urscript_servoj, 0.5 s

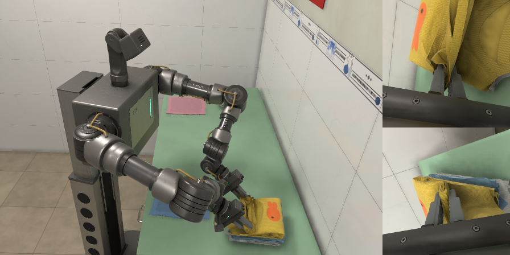R joints 87 20 -125 109 -31 -60 57, 590 -110 865, 75 15 -64, -63 -12 -77, 11. L joints 88 2 -125 106 -58 -63 -75, 563 32 868, 78 -14 -61, -63 -12 -77, 8. Torso joints 750. Base. Camera 593 -1007 1838, -22 82 -53, 96 27 3
servoj([1.5205, 0.3557, -2.1808, 1.9023, -0.5428, -1.0492, 1.0035]) # right
rq_move(229) # right
servoj([1.5342, 0.0329, -2.1832, 1.8480, -1.0099, -1.1036, -1.3013]) # left
rq_move(237) # left
set_torso([0.750])
set_base([0.000, 0.000, 0.0000])

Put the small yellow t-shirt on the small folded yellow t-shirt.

servoj([1.5161, 0.3845, -2.1818, 1.9251, -0.4841, -1.0452, 0.9241]) # right
rq_move(176) # right
servoj([1.4911, 0.0072, -2.1201, 1.8486, -1.2105, -1.1244, -1.1399]) # left
rq_move(174) # left
set_base([0.000, 0.000, -0.0002])
